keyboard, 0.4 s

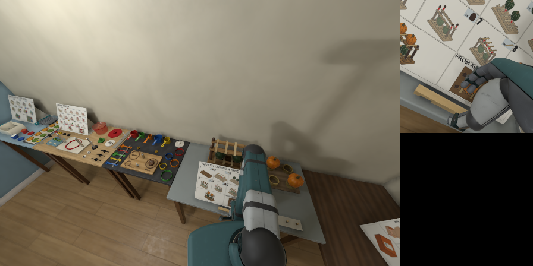R 202 967 296, -10 99 10, 39 -5 92, 52, tips 15 13 125, 23 80 126, 6 80 125. Base. Camera 1033, 0 68 73, 100 0 0

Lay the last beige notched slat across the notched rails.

> a9 f21 s4 i10 q6 l6
